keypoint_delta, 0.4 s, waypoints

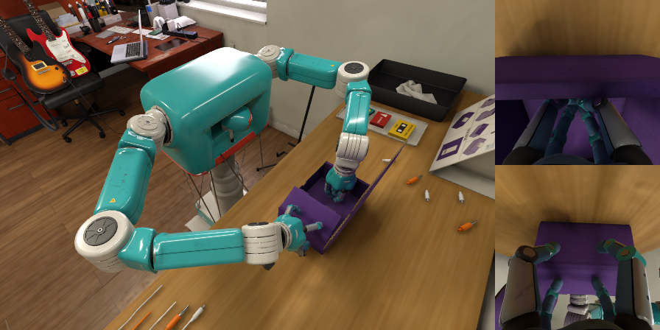R 111 590 311, 53 69 49, -18 -48 86, 67, tips 0 -41 123, 42 0 123, 0 40 122, -42 0 123. L 245 657 454, -1 100 -3, 100 1 -1, 0, tips 0 4 122, 6 0 122, 0 -4 123, -6 0 123. Base. Camera 672, -4 73 68, 100 6 0

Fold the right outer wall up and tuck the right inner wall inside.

R530496524469512495486547461t500508500i494500500m500494501r507500500 L500520502498501506498500506t500468468i461500454m500542449r543500450
